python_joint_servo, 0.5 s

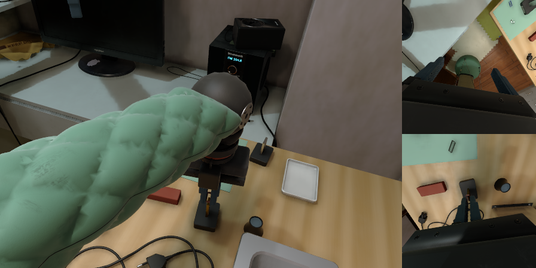R joints 119 45 -123 95 -71 77 -23, 840 -297 75, 0 0 -100, 91 -42 0, 7. L joints 121 43 -92 114 118 -98 73, 630 120 292, 0 0 -100, 0 -100 0, 110. Torso joints 543. Camera 727 -604 516, 21 72 -66, 97 -23 5
right.servo_j([2.085, 0.782, -2.139, 1.661, -1.237, 1.350, -0.397])
right.gripper.move(0.007)
left.servo_j([2.111, 0.745, -1.600, 1.993, 2.057, -1.709, 1.277])
left.gripper.move(0.110)
torso.move(0.543)

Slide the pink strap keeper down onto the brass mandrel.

right.servo_j([2.070, 0.782, -2.141, 1.664, -1.249, 1.337, -0.394])
right.gripper.move(0.000)
